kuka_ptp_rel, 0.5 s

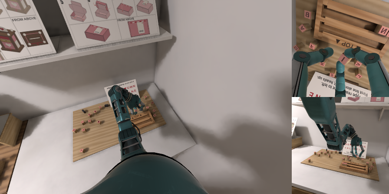R joints -27 35 75 -54 -111 -97, 544 112 111, 6 -16 -99, -24 96 -17, 25, tips 0 -25 152, 16 9 153, -16 9 153. Torso joints 674. Base. Camera 107 7 785, 64 6 -76, 9 -100 0

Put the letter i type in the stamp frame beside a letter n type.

PTP_REL {A1 -16.78, A2 -16.87, A3 8.99, A4 -22.21, A5 2.79, A6 4.17}
GRIP(9.6)
